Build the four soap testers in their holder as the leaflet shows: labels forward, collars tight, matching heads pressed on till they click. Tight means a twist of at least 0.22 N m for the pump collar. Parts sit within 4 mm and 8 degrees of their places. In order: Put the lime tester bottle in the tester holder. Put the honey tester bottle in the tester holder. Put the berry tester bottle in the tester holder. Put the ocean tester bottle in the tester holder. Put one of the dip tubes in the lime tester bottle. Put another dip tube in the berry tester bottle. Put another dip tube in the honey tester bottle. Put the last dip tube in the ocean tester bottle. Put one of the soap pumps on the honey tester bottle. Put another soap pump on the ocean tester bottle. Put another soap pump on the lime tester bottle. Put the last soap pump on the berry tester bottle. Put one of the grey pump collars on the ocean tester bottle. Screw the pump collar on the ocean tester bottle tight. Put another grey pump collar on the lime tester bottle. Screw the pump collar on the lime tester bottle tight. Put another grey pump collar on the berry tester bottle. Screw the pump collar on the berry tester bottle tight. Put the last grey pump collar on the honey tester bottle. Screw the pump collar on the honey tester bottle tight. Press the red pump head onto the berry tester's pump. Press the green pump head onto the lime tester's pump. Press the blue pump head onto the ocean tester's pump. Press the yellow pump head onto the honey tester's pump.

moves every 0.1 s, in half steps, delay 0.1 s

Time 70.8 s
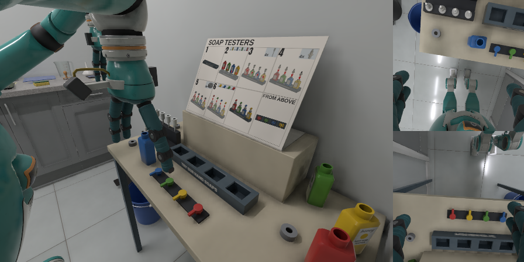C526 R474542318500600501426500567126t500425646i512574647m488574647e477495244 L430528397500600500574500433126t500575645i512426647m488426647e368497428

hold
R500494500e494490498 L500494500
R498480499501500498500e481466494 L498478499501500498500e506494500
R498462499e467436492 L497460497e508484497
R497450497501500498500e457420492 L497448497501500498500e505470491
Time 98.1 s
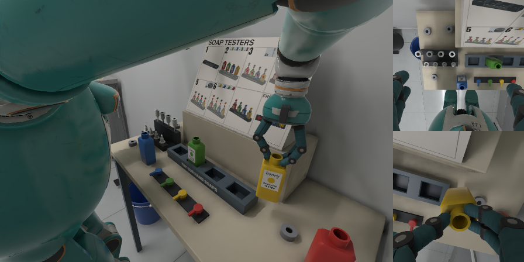C526 R543559339501600500585499448017t500482645i512515647m488518646e512485272 L480503427500600501562501422126t500575645i512426647m488426647e420475457

R425508546500540503500
R452520527500538500500
R477522514500528500500
R492512506
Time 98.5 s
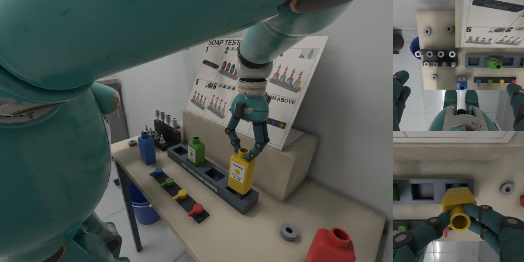C526 R529562348501600500567499426017t500482645i512515647m488518646e514485277 L480503427500600501562501422126t500575645i512426647m488426647e420475457

hold
R500500500502500501500
hold
hold
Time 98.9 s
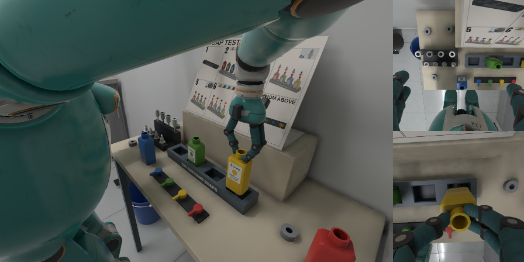C526 R529563348500600500565500424017t500482645i512515647m488518646e515485277 L480503427500600501562501422126t500575645i512426647m488426647e420475457

R506504505497506500500
R512508510494512500500
R511510509494510500500
R505512504
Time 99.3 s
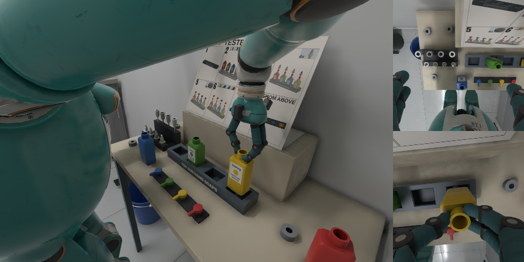C526 R530564350500600498561498421017t500482645i512515647m488518646e516486280 L480503427500600501562501422126t500575645i512426647m488426647e420476457

R501520498
R498526499
R498530499
R500530500e503504505
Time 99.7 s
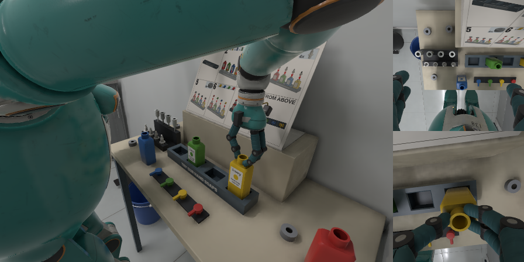C526 R530569350500600497561498420017t500482645i512515647m488518646e517487281 L480503427500600501562501422126t500575645i512426647m488426647e420475457

R500522500
R499510502
hold
R500500500
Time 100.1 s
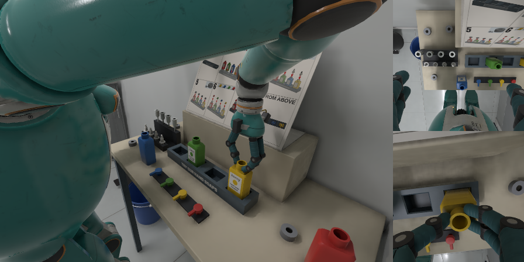C526 R530573350500600497561498420017t500482645i512515647m488518646e518488283 L480503427500600501562501422126t500575645i512426647m488426647e420475457

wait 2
Rt500506498i500495498m500494498
Rt500501500i500499500m500499500
R500500500500502500500t500498500i500502500m500502500
Rt500498500i500503500m500503500
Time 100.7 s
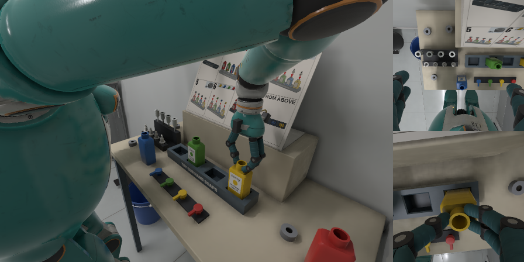C526 R530573350500600497560498420019t500481646i512516647m488518647e518488283 L480503427500600501562501422126t500575645i512426647m488426647e420475457

R500500500500502500500t500497500i500504500m500504500
R500498500t500492500i500510500m500508500
R500482500503498500500t500484500i500517500m500515500
R503460500506496500500t500484500i500518500m500515500
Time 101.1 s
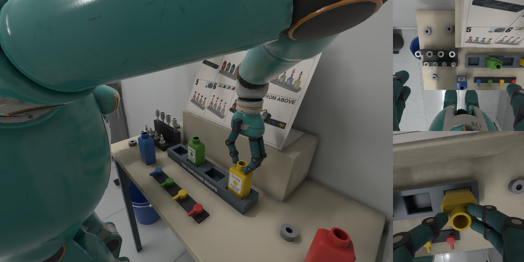C526 R530573350500600497559498420027t500477646i512520647m488523647e518488283 L480503427500600501562501422126t500575645i512426647m488426647e420475457

R508436499t500488500
R518426500
R536442502
R551470502500500500500
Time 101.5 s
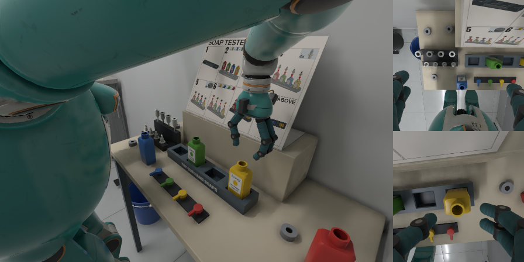C526 R533559350500600500561500421059t500462646i512537647m488537647e515485279 L480503427500600501562501422126t500575645i512426647m488426647e420475457

R550496501m500501500
R537510500
R520510501
hold
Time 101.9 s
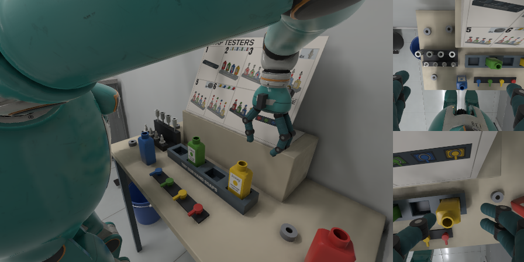C526 R543558350500600500561500421060t500461646i512538647m488538647e516485281 L480503427500600501562501422126t500575645i512426647m488426647e420476457

hold
hold
B499500495
B496501482
R500500497 B492502465
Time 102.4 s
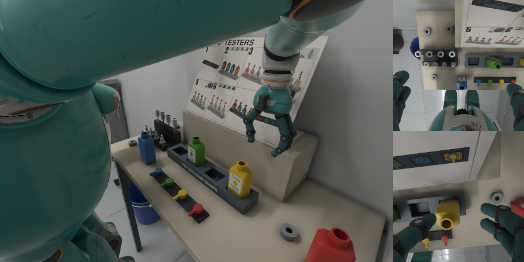C526 R543558349500600500560500420060t500461646i512538647m488538647e516485281 L480503427500600501562501421126t500575645i512426647m488426647e420475457

B489503450
B488504442
B488504441
B489503448
